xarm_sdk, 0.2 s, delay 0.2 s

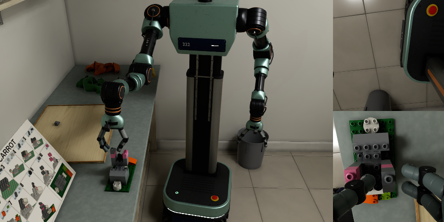R 670 -273 944, 15 -5 -99, 13 -99 7, 30, tips 0 -24 145, 12 23 146, -12 23 147. L 66 300 637, 0 0 -100, 0 -100 0, 126, tips 0 75 145, 12 -74 147, -12 -74 147. Base. Camera 1631 172 1681, -85 -20 -49, -22 98 -2
right.set_servo_cartesian([669.7, -272.5, 943.9, 176.0, -8.0, 7.9])
right.set_gripper_position(204)
right.move_thumb(0.0, -24.2, 145.2)
right.move_index(11.5, 23.2, 146.5)
right.move_middle(-11.5, 23.1, 146.8)
left.set_servo_cartesian([66.0, 300.0, 636.9, 179.9, 0.3, -0.2])
left.set_gripper_position(850)
left.move_thumb(0.0, 75.1, 145.4)
left.move_index(11.5, -74.1, 146.5)
left.move_middle(-11.5, -74.1, 146.5)
base.move(0.0, 0.0, 0.0)

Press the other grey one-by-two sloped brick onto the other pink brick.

right.set_servo_cartesian([631.9, -325.5, 960.9, 173.9, -6.6, 28.8])
right.set_gripper_position(209)
right.move_index(11.5, 23.4, 146.4)
right.move_middle(-11.5, 24.1, 146.8)
left.set_servo_cartesian([66.0, 300.3, 636.7, 179.9, 0.3, -0.2])
